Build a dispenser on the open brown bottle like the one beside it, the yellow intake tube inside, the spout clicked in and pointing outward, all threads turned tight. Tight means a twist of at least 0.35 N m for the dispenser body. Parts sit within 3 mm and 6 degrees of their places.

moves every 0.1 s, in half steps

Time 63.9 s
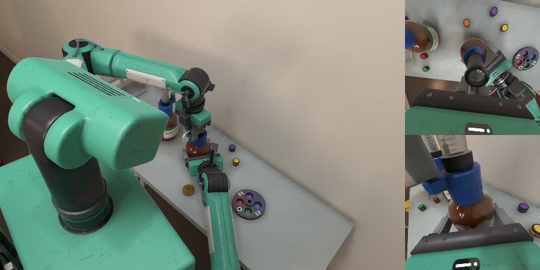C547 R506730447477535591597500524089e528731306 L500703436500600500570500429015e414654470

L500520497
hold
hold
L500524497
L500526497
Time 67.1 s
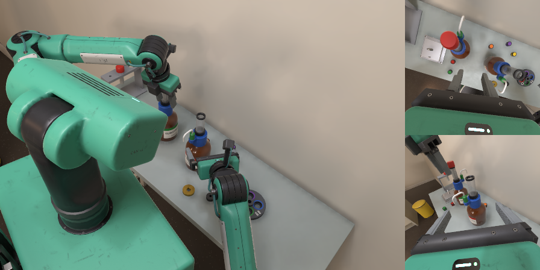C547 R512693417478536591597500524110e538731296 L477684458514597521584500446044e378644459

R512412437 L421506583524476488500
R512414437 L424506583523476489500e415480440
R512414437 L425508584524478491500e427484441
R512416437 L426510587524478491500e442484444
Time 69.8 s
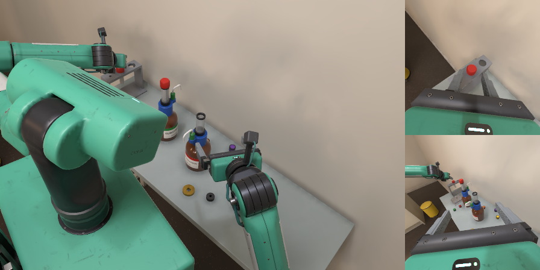C547 R518659393478535591597500524110e555719301 L427695523501564577600500498044e349635434

hold
L501508506
L501520516499500502500
L498536526
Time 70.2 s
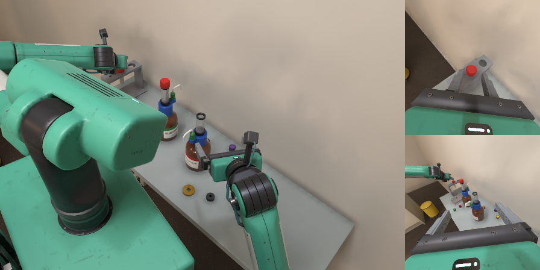C547 R518659393478535591597500524110e555719301 L427698525501564576600500498044e350636436

L498542533
L500540530
L499532524
L500522517
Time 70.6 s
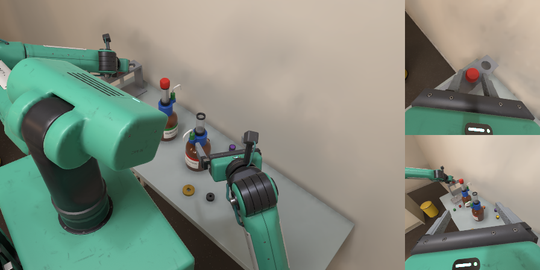C547 R518659393478536591597500524110e555719301 L427707532501564576600500499044e354637441

L499514512
L499506504
L500500500
hold
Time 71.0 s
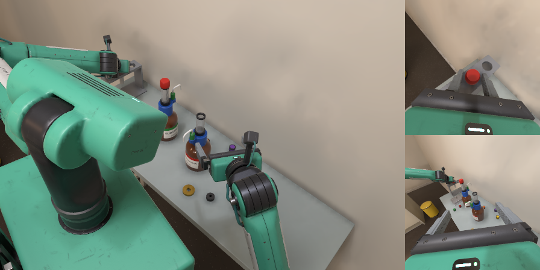C547 R518659393478535591597500524110e555719301 L427709534501564576600500499044e355638442

L500496497500500500460
L500496497500500500460
L500498497500500500467
hold
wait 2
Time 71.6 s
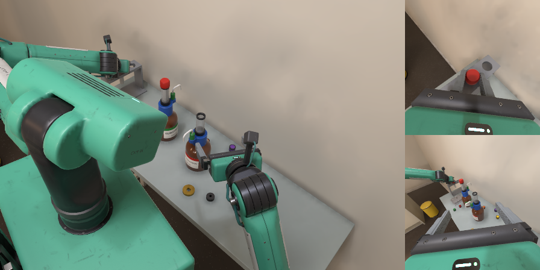C547 R518659393478535591597500524110e555719301 L427709534501565576600500499032e355638442

L500482497
L500462497
L500434497
L500414497
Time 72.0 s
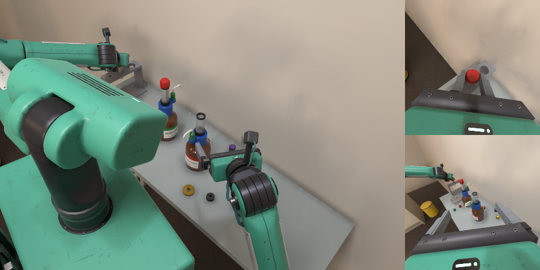C547 R518659393478536591597500524110e555719301 L427699534501565576600500498032e354637440

L501412496
L506422489501502498500e489502487
Re499500502 L520428470500512500500e485504484
L534428448500522500500
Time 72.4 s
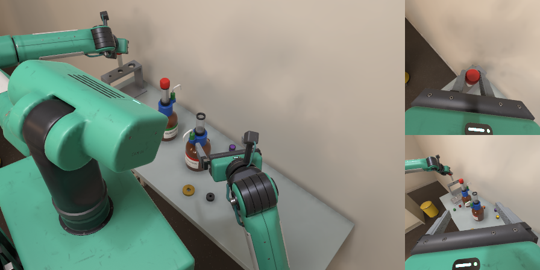C547 R518659393478536591597500524110e555720302 L430683530506565576600500493032e350637437

L547426430501528498500
L551430421500530500500
L559432420500534500500
L562438419500536500500
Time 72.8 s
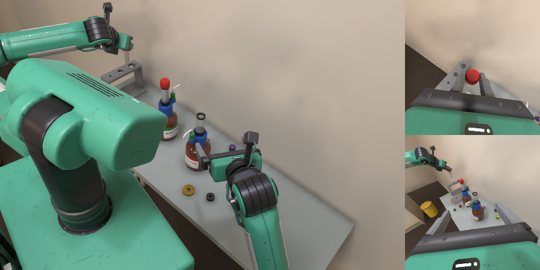C547 R518659393478535591597500524110e555719301 L441669513523565572595500470032e346635431

L565444416501536498500e493504490
L567446415501536498500e497510498
L571452413500538500500e501510506
L574458413500540500500e508508513
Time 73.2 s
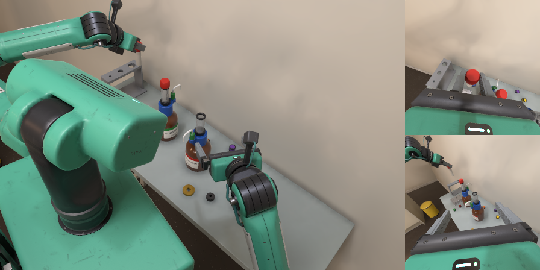C547 R518659393478535591597500524110e555719302 L455659495542565564584501445032e345636430

L576466414498540499500
L576472417498540499500
L578480418500540500500
L578486421501540498500
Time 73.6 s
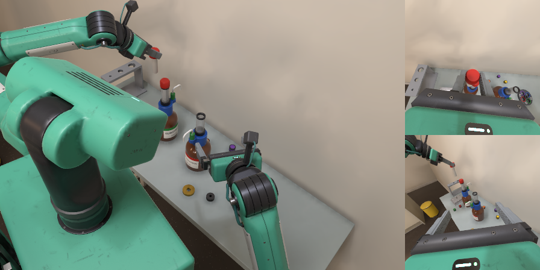C547 R518659393478535591597500524110e555719301 L471654478558565549564500423032e349637435

L578492421501540498500
L578496421500540500500
L579502424500540500500e550514550
L580508425498538499500
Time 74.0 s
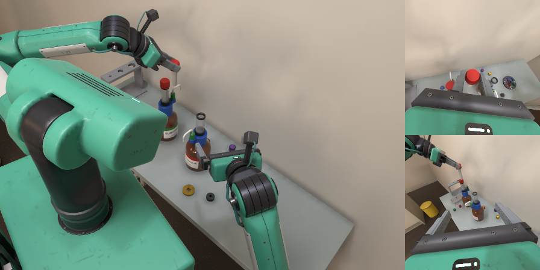C547 R518659393478536591597500524110e555719301 L488654462570565530539500408032e358639444

L581514428498538499500
L579516429500540500500
L574520433501538498500
L567522440501532498500
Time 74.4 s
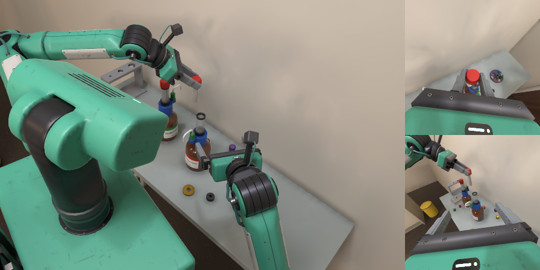C547 R518659393478536591597500524110e555719302 L505658448576565509512500401032e371642455

L552520454500524500500
L535514469500518500500
L517506483
hold
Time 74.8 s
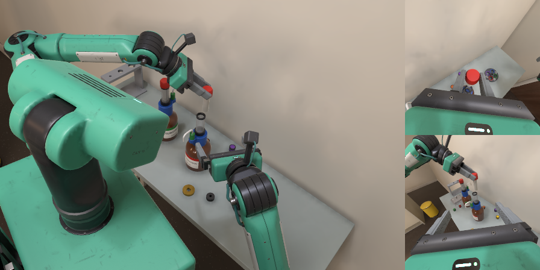C547 R518659393478536591597500524110e555719302 L511661443576565501502500400032e380644460

hold
hold
hold
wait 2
L491504496
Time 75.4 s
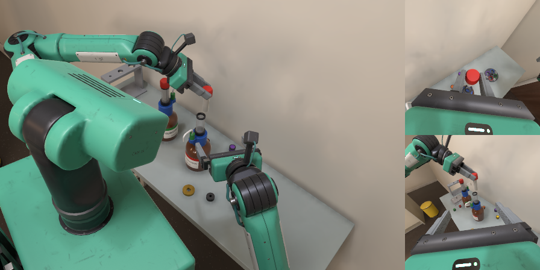C547 R518659393478535591597500524110e555719302 L511661443576565501502500400032e380644460

L484510495
L482516497
L487520498
L494520495
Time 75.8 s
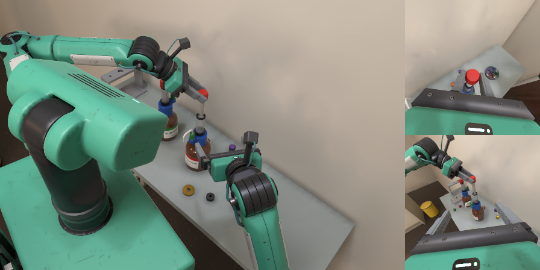C547 R518659393478535591597500524110e555719302 L508666443576565501502500400032e376644458

L498520496
L500522497
L498528496
L498538496
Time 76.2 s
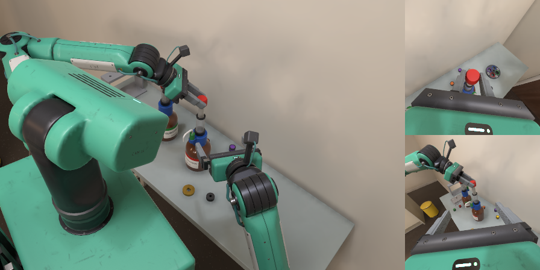C547 R518659393478536591597500524110e555719302 L508671443576565501502500400032e375644457

L498548496
L498546496
L498536496
L498524496
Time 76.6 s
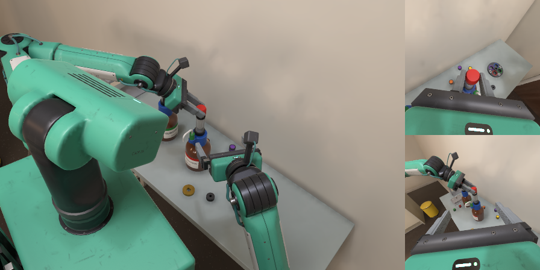C547 R518659393478536591597500524110e555719302 L508681443576564501502500400032e374644457

L498518496500502500512
L500508497
L500502497500500500500
L500498497
hold
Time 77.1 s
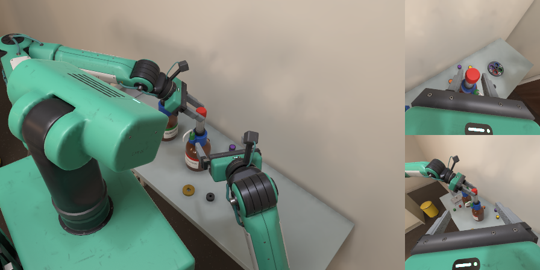C547 R518659393478535591597500524110e555719302 L508683443576564501502500400044e374645456

hold
L492488497
L482476497
L468458496
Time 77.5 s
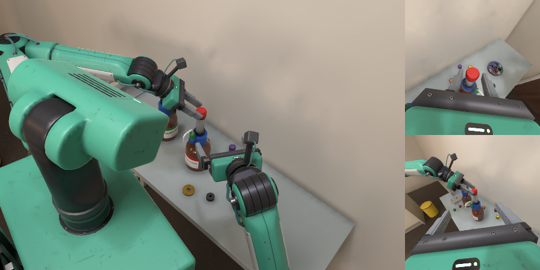C547 R518659393478536591597500524110e555719302 L505680443576565501502499400044e372644455

L455442497
L449428495
L448422496500500500525e453486463
L447426498
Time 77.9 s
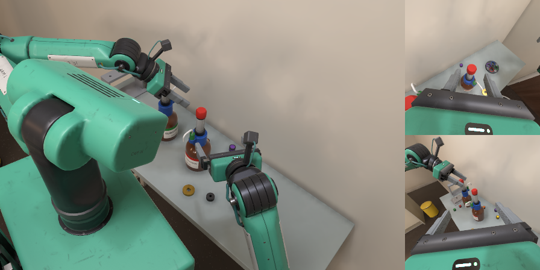C547 R518659393478535591597500524110e555719302 L494665443576564501502500400067e361639448

L445434497
L455454497
L471472496
L487488498
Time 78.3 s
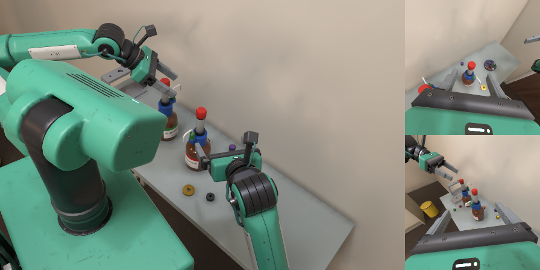C547 R518659393478535591597500524110e555719302 L486656442576565501501500400069e353638440

hold
hold
hold
hold
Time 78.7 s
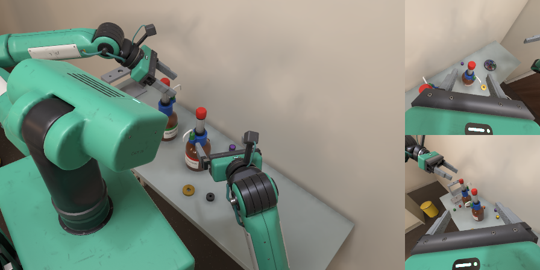C547 R518659393478536591597500524110e555719302 L486656443576565501501499400069e353638439

hold
hold
hold
hold
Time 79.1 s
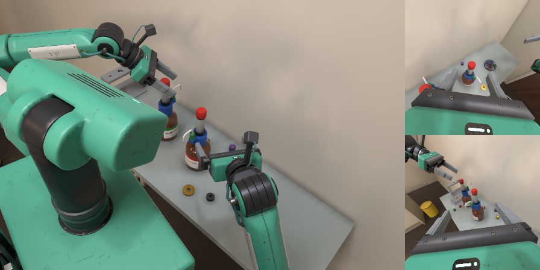C547 R518659393478536591597500524110e555719302 L486656443576565501501499400069e353638439

done
